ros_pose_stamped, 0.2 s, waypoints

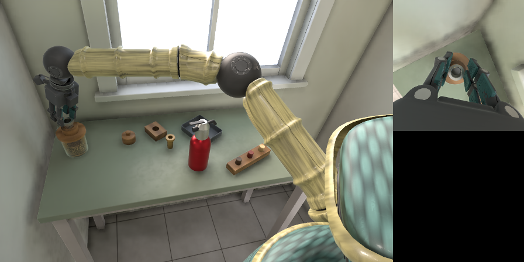R 861 312 986, 27 18 -95, 56 -83 0, 36. Camera 76 260 1560, 63 -39 -67, -46 -88 8
pose: {position: {x: 0.8606, y: 0.3121, z: 0.9859}, orientation: {x: -0.943, y: -0.288, z: -0.157, w: 0.048}}
gripper: {position: 0.0361}

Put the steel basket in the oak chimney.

pose: {position: {x: 0.8608, y: 0.3121, z: 0.9746}, orientation: {x: -0.944, y: -0.288, z: -0.157, w: 0.048}}
gripper: {position: 0.0305}
